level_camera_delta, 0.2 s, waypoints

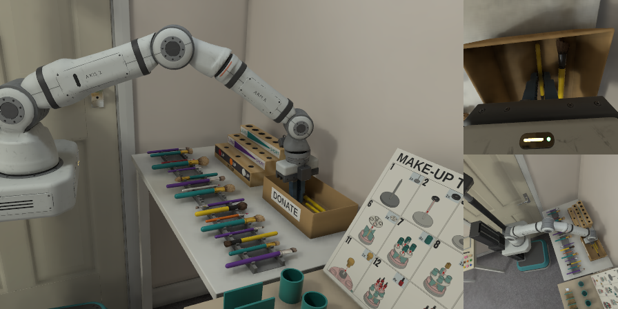R 207 503 1017, 9 100 4, 90 -10 42, 13. Camera 522, 2 35 94, 100 -4 0

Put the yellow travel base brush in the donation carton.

R498477499500500500508
